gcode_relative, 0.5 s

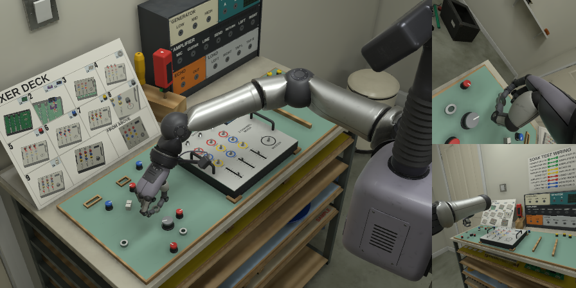R 531 122 90, 0 0 -100, 12 99 0, 7, tips 15 25 91, 16 51 92, 5 38 53, -9 36 47. Base. Camera -32 743 970, 42 -65 -64, -84 -54 0

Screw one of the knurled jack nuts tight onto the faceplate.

G91 G1 X42.2 Y-141.6 Z3.4 A0.1 B0.0 C-21.0 S0.0
